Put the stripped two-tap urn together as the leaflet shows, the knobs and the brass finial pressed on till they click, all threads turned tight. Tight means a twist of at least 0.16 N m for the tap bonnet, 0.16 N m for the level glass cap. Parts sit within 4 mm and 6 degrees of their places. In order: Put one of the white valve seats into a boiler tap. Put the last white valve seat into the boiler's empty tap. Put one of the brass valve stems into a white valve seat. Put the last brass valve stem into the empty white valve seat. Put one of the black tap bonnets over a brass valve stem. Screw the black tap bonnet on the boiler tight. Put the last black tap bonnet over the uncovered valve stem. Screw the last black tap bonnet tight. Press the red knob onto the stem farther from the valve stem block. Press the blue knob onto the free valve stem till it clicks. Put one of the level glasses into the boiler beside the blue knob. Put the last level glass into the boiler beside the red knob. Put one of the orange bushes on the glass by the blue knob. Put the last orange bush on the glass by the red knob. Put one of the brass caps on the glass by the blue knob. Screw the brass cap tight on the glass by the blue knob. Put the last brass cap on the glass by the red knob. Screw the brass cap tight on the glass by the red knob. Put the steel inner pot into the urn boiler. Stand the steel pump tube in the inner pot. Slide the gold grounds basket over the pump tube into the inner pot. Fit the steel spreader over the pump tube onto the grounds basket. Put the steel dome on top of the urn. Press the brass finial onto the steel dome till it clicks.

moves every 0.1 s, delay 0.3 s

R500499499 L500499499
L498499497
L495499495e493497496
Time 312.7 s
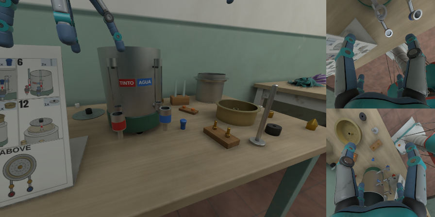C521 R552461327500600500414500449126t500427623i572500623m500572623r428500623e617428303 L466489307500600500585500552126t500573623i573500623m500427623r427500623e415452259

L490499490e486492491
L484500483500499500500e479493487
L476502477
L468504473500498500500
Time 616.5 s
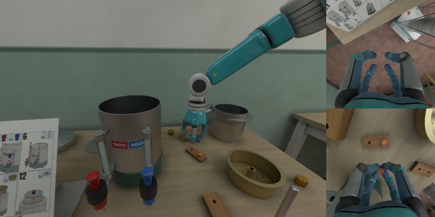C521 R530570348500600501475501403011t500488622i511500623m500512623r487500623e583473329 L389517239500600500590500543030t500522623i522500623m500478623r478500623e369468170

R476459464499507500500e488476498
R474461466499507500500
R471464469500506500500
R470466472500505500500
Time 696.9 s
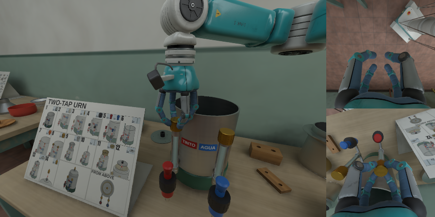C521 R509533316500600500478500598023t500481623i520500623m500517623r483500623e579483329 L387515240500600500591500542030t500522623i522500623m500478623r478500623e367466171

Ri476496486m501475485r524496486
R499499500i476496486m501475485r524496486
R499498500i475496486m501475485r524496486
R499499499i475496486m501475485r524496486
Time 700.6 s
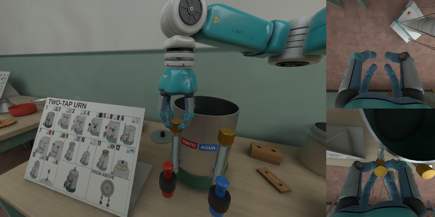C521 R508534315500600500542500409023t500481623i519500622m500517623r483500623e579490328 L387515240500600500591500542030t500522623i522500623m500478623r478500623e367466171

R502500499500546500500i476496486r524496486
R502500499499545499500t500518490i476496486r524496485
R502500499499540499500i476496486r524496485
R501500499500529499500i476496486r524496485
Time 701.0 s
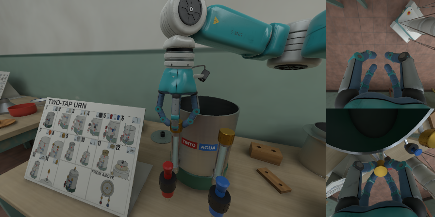C521 R508534316499600500464500407023t500481623i519500622m500517623r483500623e579492328 L387515241500600500591500542030t500522623i522500623m500478623r478500623e367466171

R501499498500519500500t500518491i476496486r524496486
R501500498500514500500i476496486r524496486
R501500498500510500500i476496486r524496486
R501500498500505500500i476496486r524496486
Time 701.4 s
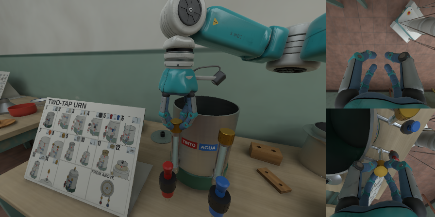C521 R508534316500600500424500435023t500481623i519500622m500517623r483500623e578493328 L387515240500600500591500542030t500522623i522500623m500478623r478500623e367466171

Ri476496486r524496486
Ri476496486r524496486
Ri476496486r524496486
R500498499500500500500i476496486r524496486
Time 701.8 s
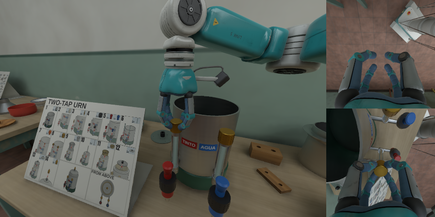C521 R508534316500600501415500448023t500481623i519500622m500517623r483500623e578494327 L387515240500600500591500542030t500522623i522500623m500478623r478500623e367466171

Ri476496486r524496486
Rt500518490i476496486r524496486
Ri476496486r524496486
R501499499t500513494i482498491m500482491r517498491
Rt500504499i494499498m500494498r505499498
Rt500499500i501500500m500501500r499500500
Rt500498500i502500500m500502500r498500500
Rt500497500i503500500m500503500r497500500
Rt500496500i504500500m500503500r497500500
Ri503500500
Rt500499500i501500500m500504500r496500500
hold
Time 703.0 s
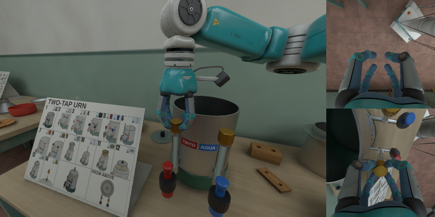C521 R508534316500600501415500448030t500478623i522500623m500521624r480500623e578494327 L387515240500600500591500542030t500522623i522500623m500478623r478500623e367466171

Rt500499500i501500500
R500497500500498500500t500499500
R500492499500492500500
R501488498500484500500e500484503
R501491499500473500500e501481503
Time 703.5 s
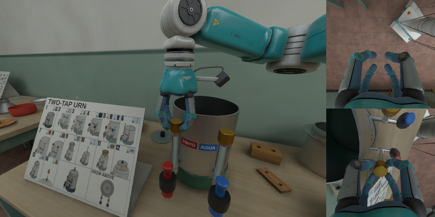C521 R508534316500600501415500448036t500475623i524500623m500524624r476500623e578494327 L387515240500600500591500542030t500522623i522500623m500478623r478500623e367466171

R501496500500462499500m500500499e501489502
R501499499500452500500e501494501
R500499499500445500500
R500499499500442500500
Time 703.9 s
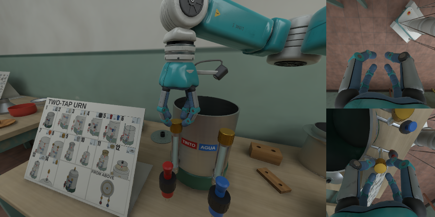C521 R508531316500600501431500428037t500475623i525500623m500525624r475500623e578489328 L387515240500600500591500542030t500522623i522500623m500478623r478500623e367466171

R500499499500442500500
R501498500500443500500
R501498500500443501500
R500499499500442501500
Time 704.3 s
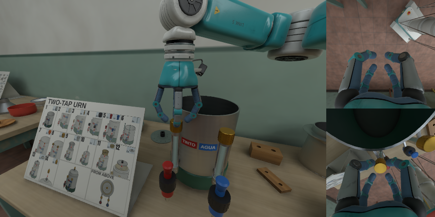C521 R508531315500600500503500400037t500475623i525500623m500525623r475500623e578486329 L387515240500600500591500542030t500522623i522500623m500478623r478500623e367465171

R500499499501441500500
R500499499501442500500
R501499499500442500500
R501499500500442500500
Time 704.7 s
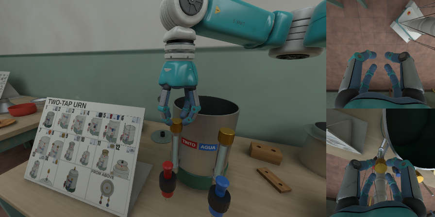C521 R508531315500600500579500439037t500475623i525500623m500525623r475500623e579485329 L387515240500600500591500542030t500522623i522500623m500478623r478500623e367466171

R500499500500442500500
R500498499500443500500
R500498499500442500500
R501499500500442501500
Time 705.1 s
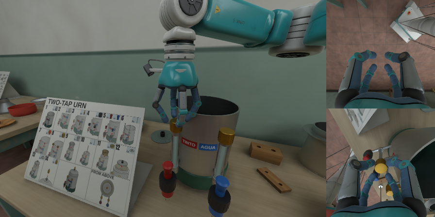C521 R508531315500600500598500522037t500475623i525500623m500525623r475500623e579484329 L387515240500600500591500542030t500522623i522500623m500478623r478500623e367466171

R501499500500443500500
R501499499500443500500
R500498499500442500500
R500499499500441500500
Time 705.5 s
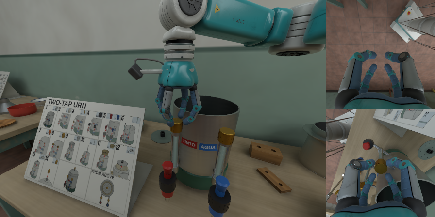C521 R508531316500600500545500589037t500475623i525500623m500525623r475500623e579483329 L387515240500600500591500542030t500522623i522500623m500478623r478500623e367466171

R500499500500442500500e499496500
R501499500500443500500
R501499499500444500500
R500499499500450500500
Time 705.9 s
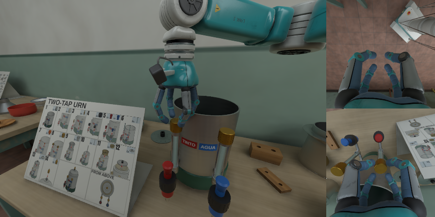C521 R508531315500600500451500587037t500475623i525500623m500525623r475500623e579482329 L387515240500600500591500542030t500522623i522500623m500478623r478500623e367465171

R500499499500458501500
R500503499500469500500
R501505499500481500500
R500505500500491500500
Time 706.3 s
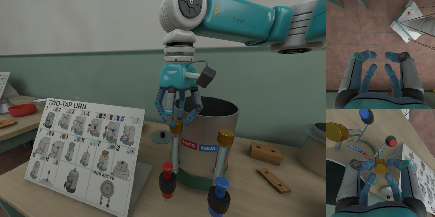C521 R510533316500600500405500533037t500475623i525500623m500525623r475500623e581483330 L390517240500600500590500543030t500522623i522500623m500478623r478500623e370467171

R501503500500496500500
hold
R500499499
R500499499
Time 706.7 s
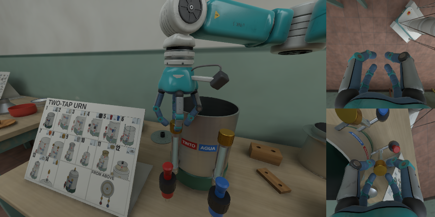C521 R510535316500600500400500500037t500475623i525500623m500525623r475500623e581484330 L390517240500600500590500543030t500522623i522500623m500478623r478500623e370467171

hold
Rt500505500i496500500m500496500r505500500
hold
Rt500505500i496500500m500496500r505500500
Rt500505500i495500500m500496500r506500500
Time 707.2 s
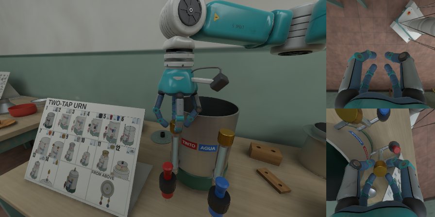C521 R510536316500600500400500499037t500475623i525500623m500525623r475500623e581484330 L390517240500600500590500543030t500522623i522500623m500478623r478500623e370467171

Rt500505500m500496500r501500500
Rt500500499i495500500m500495500
Rt500503498i499500499m500498499r504500498
Rt500510496i489500495m500489495r515500494
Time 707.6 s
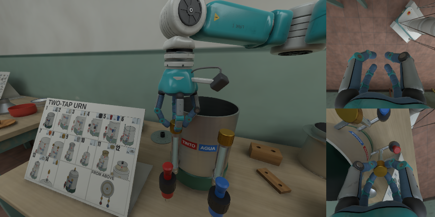C521 R511536316500600500400500499027t500480624i520500623m500520623r480500624e581484330 L390517240500600500590500543030t500522623i522500623m500478623r478500623e370467171

Rt500516493i482500490m500482490r522500489
hold
Rm500482491
Ri483500492
R500498499500502500500
R500498499500512500500
R500498499500524500500
R500498499500535500500
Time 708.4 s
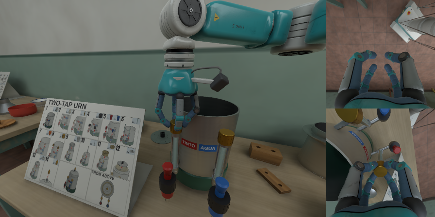C521 R511536316500600500400500499024t500482623i518500622m500519623r481500623e581484330 L390517240500600500590500543030t500522623i522500623m500478623r478500623e370467171

R500498499500542500500
R500498499501546500500
R500498499501547500500
R500498499500547500500
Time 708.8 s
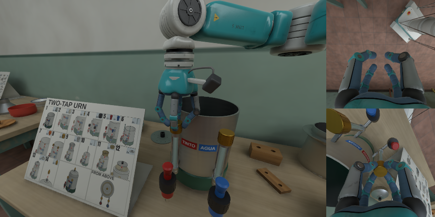C521 R511536316500600500405500532024t500482623i518500623m500519623r481500623e581485330 L390517240500600500590500543030t500522623i522500623m500478623r478500623e370467171

R500498499500546501500
R500498499500546501500
R501498499500547500500
R500498499500547500500
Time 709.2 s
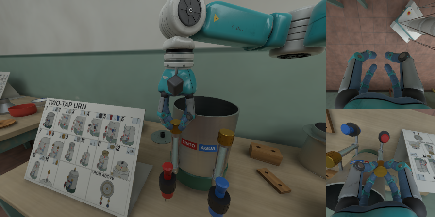C521 R510536316501600501449500586024t500482623i518500623m500519623r481500623e581486330 L390517240500600500590500543030t500522623i522500623m500478623r478500623e370467171

R500498499500547500500i482500491m499482490
R501498499500547500500i483500491m499482491r520500490
R501498499500547500500m499482491
R500498499500546500500m499482491
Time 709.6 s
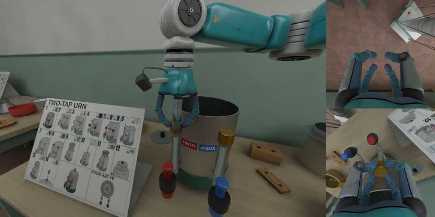C521 R510536316500600501517499599024t500482623i518500623m500519623r481500623e581487330 L390517240500600500590500543030t500522623i522500623m500478623r478500623e370467171

R500498499500546500500m499482491
R501498499500547500500m499482491
R500498498500547500500m499482490
R500498498500547500500m499482491
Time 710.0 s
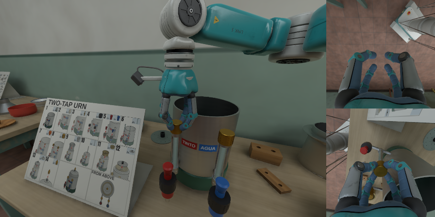C521 R511536316500600500577500564024t500482623i518500623m500519623r481500623e581489329 L390517240500600500590500543030t500522623i522500623m500478623r478500623e370467171

R500498499500547500500i482500490m499481490r521500490
R500497498500547500500t500516492i479500489m499479489r523500488
R500497498500547500500t500518490i476500486m499476486r526500485
R500498499500547500500t500519490
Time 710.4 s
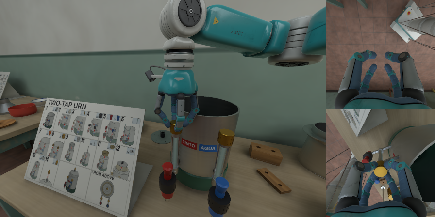C520 R508535316500600500600500497024t500482623i518500623m500519623r481500623e578490329 L387516240500600500590500543030t500522623i522500623m500478623r478500623e367466170

R500497499500547500500m499475486
R500497499500547500500t500517491i479500488m499478488r523500487
R500497499500547500500t500514493i482500490m499481490r520500489
R500497499500547500500t500516492i479500489m499479489r523500488
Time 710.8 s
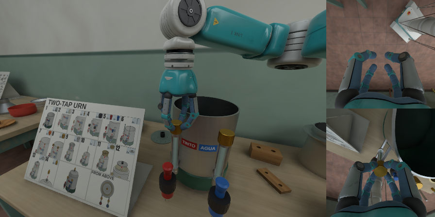C520 R508535316500600500567500426023t500482623i518500623m500519623r482500623e578492328 L387516240500600500590500543030t500522623i522500623m500478623r478500623e367466170

R500497499500546500500t500514493i482500490m499481490r520500489
R500497499500547500500t500515492i480500489m499480489r521500488
R500497499500546500500t500513493i483500491m499482491r519500490
R500497499500546500500m499482491
